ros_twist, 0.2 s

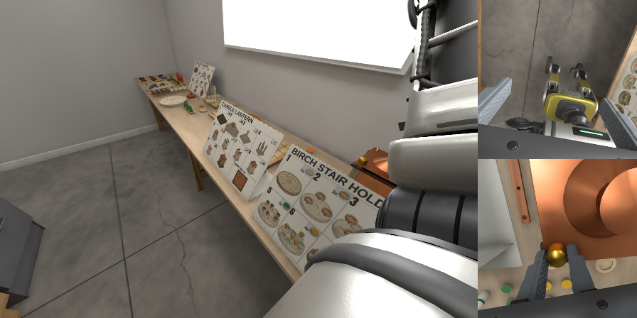R 84 -602 1045, 0 1 -100, 12 -99 -1, 25. L 306 152 1414, 0 0 -100, 0 -100 0, 110. Base. Head -35 40. Camera 110 -49 1372, 63 -44 -64, -57 -82 0

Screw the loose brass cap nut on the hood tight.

right_twist: {linear: {x: 0.000, y: 0.002, z: -0.001}, angular: {x: 0.03, y: 0.02, z: -2.02}}
right_gripper: {position: 0.000}
left_twist: {linear: {x: 0.000, y: 0.000, z: 0.000}, angular: {x: 0.00, y: 0.00, z: 0.00}}
left_gripper: {position: 0.110}
cmd_vel: {linear: {x: 0.000, y: 0.000}, angular: {z: 0.00}}
head: {pan: 0.00, tilt: 0.00}
